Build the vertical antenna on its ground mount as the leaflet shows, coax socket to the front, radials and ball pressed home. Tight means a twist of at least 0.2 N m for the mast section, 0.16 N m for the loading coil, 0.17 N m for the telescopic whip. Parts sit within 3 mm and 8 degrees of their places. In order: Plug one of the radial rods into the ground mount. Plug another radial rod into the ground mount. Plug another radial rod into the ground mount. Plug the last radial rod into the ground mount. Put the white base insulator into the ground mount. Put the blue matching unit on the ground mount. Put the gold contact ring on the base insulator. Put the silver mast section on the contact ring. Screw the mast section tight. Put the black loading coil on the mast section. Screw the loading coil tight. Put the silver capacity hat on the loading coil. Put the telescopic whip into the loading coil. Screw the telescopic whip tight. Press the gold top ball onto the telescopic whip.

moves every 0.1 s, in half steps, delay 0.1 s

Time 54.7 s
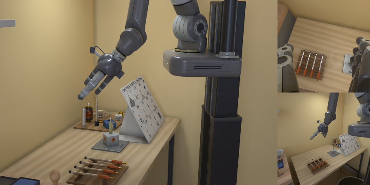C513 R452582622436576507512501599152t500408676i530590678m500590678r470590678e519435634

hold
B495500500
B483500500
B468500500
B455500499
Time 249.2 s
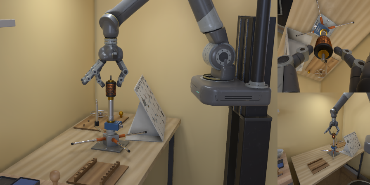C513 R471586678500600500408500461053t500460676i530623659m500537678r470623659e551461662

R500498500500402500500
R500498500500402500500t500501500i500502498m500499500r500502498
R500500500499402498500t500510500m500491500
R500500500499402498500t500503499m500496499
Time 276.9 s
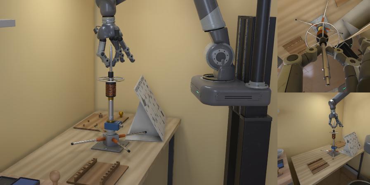C513 R470562679505600503581494559007t500484675i530594677m500514678r470607671e559458666

R501502502500606500500
R503502501500602500500
R502502499500572500500
R500502500500530500500
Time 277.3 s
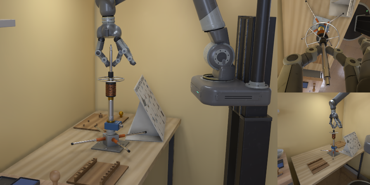C513 R471562679506600499598494481007t500484675i530594677m500514678r470607671e558459665

hold
hold
Rt500505498m500490496
R500504500500492500500t500501499m500498499r500501500
R501502497496458502500t500499500m500501500
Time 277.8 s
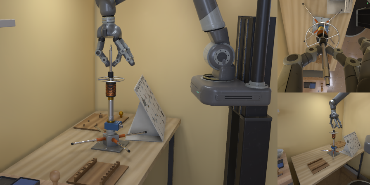C513 R471562679506600498597494478007t500484675i530594677m500514678r470607671e558459665

R501502497496418505500t500498500m500502500
R501502497497402506500t500497500m500503500
R502500499498400505500r500499501
R500498500498402505500r500498502
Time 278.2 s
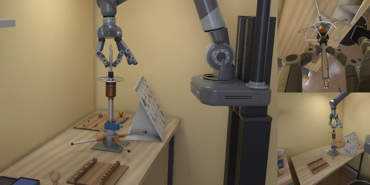C513 R471563678504600499596497529012t500481676i530594677m500517678r470607671e559458665

R500500500499404503500i500509496r500505497
R503500501499402503500t500499500i500517491r500510493
R503500501500402504500i500523486r500513490
R500498500499404503500i500519487m500501500r500512491
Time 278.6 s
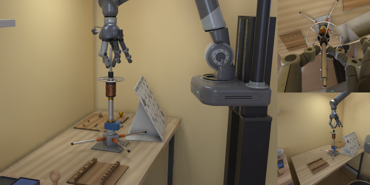C513 R471563678501600500549500587015t500480676i530602673m500518678r470610669e561458666

R498498501500404500500i500512491
R498500501500402500500i500508493r500506494
R500500500500402500500r500504496
R502500499500402500500i500504497
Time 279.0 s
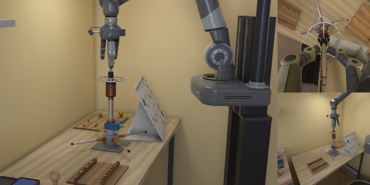C513 R471563678500600500476500597016t500479676i530621660m500519678r470622660e562457667

R500500500500404500500
R498500501500404500500
R499500498500404500500
R500500500499402498500
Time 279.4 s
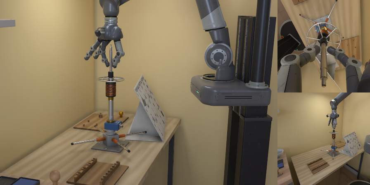C513 R471563678500600500416500554017t500479676i530625657m500519678r470624657e562457668

R500500500499402498500
R500500500500404500500
R502500499500404500500
R500500500500404500500
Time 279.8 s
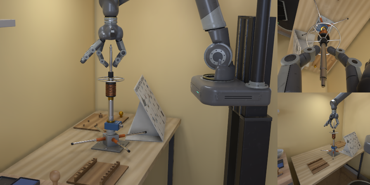C513 R471563678500600500404500472017t500479676i530625657m500519678r470624657e562457670

R500500500500402500500
R500500500500402500500t500503500m500497500e502500512
R502500499500404500500t500504500m500496500
R500500500500410500500t500504500m500496500
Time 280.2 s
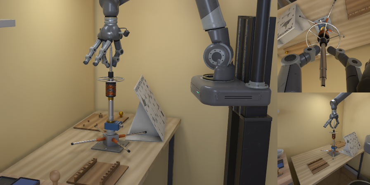C513 R471562678500600500450500413015t500480676i530625657m500518678r470624657e563457672

R499500498500470500500t500504500m500495500
R499500498500550500500t500499500m500495500
R500500500500590500500t500501500m500499500
R500500500500598500500t500505498i500498502m500495497r500498502
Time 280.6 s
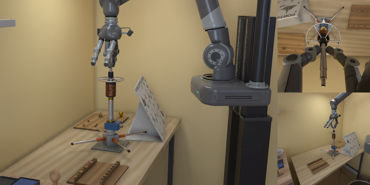C513 R471562678500600500459500409010t500481676i530625657m500515678r470624657e563457672

R498500501500598500500t500509496i500494505m500490495r500495504
R498500501500598500500t500511496i500493506m500486494r500493506
R499500503500598500500i500493506r500492506
R501500502500598500500i500492506r500492506
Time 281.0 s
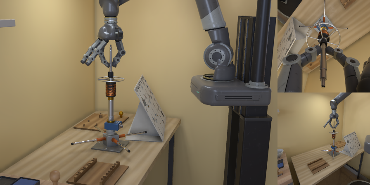C513 R471563678500600500407500462008t500483675i530620661m500514677r470620660e562458670

R501500502500596500500i500492506r500492506
R501500502500596500500i500492506r500492505
R501500502500596500500i500492505r500492505
R501500502500596500500r500492505
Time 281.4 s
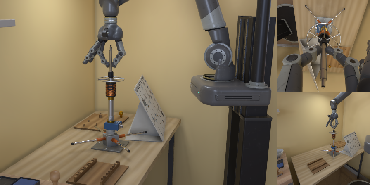C513 R471563678500600499407500536007t500483675i530612668m500514677r470611667e562457669

R501500502500598500500i500497502r500492505
R503500501500598500500i500496502r500492504
R503500501500596500500i500495503r500491504
R503500501500596500500i500497502r500493503
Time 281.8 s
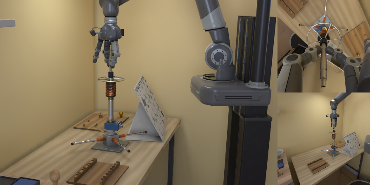C513 R471563678500600500457500590007t500483675i530606671m500514677r470601673e562457668

R504500500500596500500i500497501
R504500500500598500500
R504500498500598500500i500499500r500499501
R504500498500596500500i500497501
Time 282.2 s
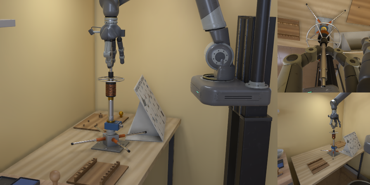C513 R471563679500600500531500595008t500483676i530600674m500514677r470595676e562457666

R504500498500596500500i500496502
R504500498500598500500
R504500498500598500500i500496502
R503500496500596500500
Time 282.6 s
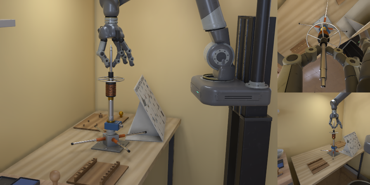C513 R471563679500600500588500548007t500483676i530597675m500514677r470595676e562457665

R503500496500596500500
R503500496500574500500
R503500496500534500500
hold
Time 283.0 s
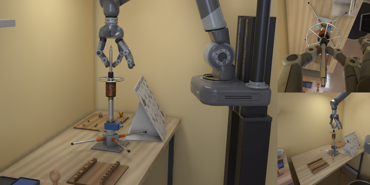C513 R471563679500600500598500482007t500483676i530595676m500514677r470595676e562457664

hold
R501498497500500500500t500507497m500490496
R501498497500494500500t500502499m500497499
R501500497499458498500t500499500m500501500e501500511
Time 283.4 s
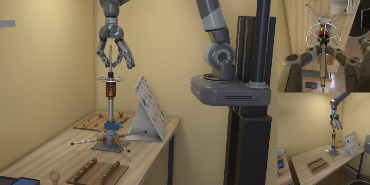C513 R471563679500600501597500478008t500483676i530595677m500514677r470595676e562457664

R501500497499422498500t500498500m500502500
R501500497500406500500t500498500m500503500
R501500497500400500500
R501498502500400500500t500499500
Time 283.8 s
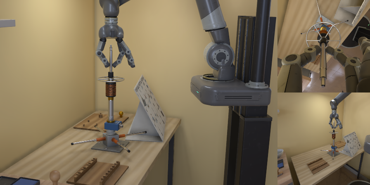C513 R471563678500600501593500536013t500480676i530595677m500516678r470595676e562457666

R499500503500402500500
R499500503500404500500i500512493m500501500r500512494
R500500500499404498500i500517491m500502500r500517491
R500500500499404498500i500523485r500517490
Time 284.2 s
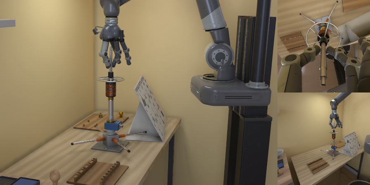C513 R471563678499600500551500586014t500479676i530596676m500517678r470596676e562457667

R498500501500402500500i500518488r500516489
R498498501500402500500i500513490r500514489
R500498500500404500500r500511491
R499500498499402498500i500503497
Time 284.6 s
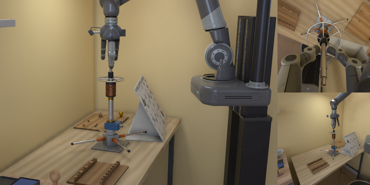C513 R471563679500600500478500597016t500479676i530621660m500519678r470617663e562457668

R500500500499402498500i500502498r500503497
R500500500500404500500i500503497r500502499
R500500500500404500500i500504496
R499500498500402500500
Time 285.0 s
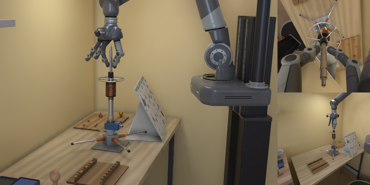C513 R471563679500600500417500555016t500479676i530621660m500519678r470624657e562457669

R500500500500402500500i500505496
R500500500500404500500i500503497
R500500500500404500500i500503497
R500500500500404500500i500501499
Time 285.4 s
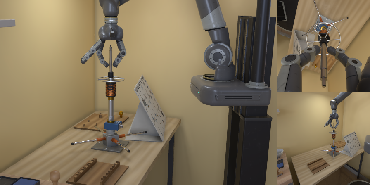C513 R471563678500600500404500473016t500479676i530624658m500519678r470625657e562457670

R500500500502404499500
R502500499502402499500t500503500m500498500
R502500499499402498500t500505500m500496500
R500500500499406498500t500505500
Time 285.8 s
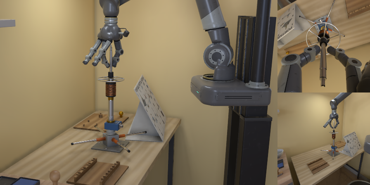C513 R471563678500600500449500414015t500480676i530625657m500518678r470625657e563457671

R498500501500464500500t500501500m500496501
R499500498500544500500t500499499m500496500
R499500498500588500500t500503499i500499501m500497499
R498500501500598500500t500508497i500495504m500493496r500497502
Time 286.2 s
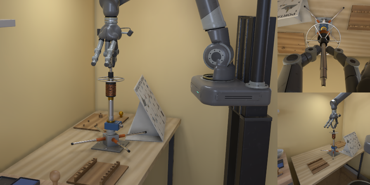C513 R471563678500600500461500408011t500481676i530625657m500515679r470625657e562458671

R498500501500598500500t500512496i500493506m500489495r500493506
R500500500500598500500t500512496i500493506m500487494r500492507
R500500500500598500500i500492506r500492506
R500500500501596502500t500510496i500492506r500492506
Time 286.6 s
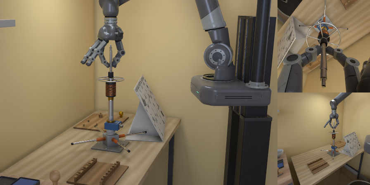C513 R471563678500600500408500460008t500483676i530619662m500514678r470620661e562458670

R500498500501596502500i500492506r500492506
R500498500500598500500i500492505r500492505e501500502
R501500502500598500500i500492505r500492505
R501500502500596500500i500492505r500495503
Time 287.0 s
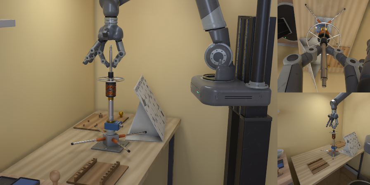C513 R471563678500600500410500543008t500484676i530608669m500514677r470608670e562457669

R500498500500596500500i500492505r500494503
R501500502500596500500
R501500502501596502500
R503498501501598502500i500499500r500495502
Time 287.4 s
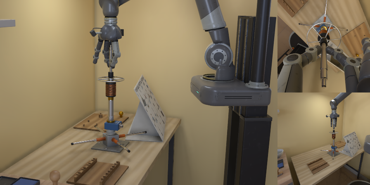C513 R471563678500600500455500589008t500484676i530601674m500514677r470602673e562458668

R503498501498598501500r500495502
R503500501498596501500
R503500501500596500500i500498501r500496502
R502498499500598500500
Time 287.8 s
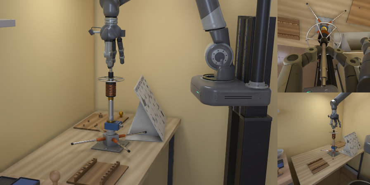C513 R471563678500600500529501596007t500484676i530599674m500514677r470597675e562457667

R502500499500598500500i500496501
R504500498500596500500
R504498498500596500500
R502498499500598500500
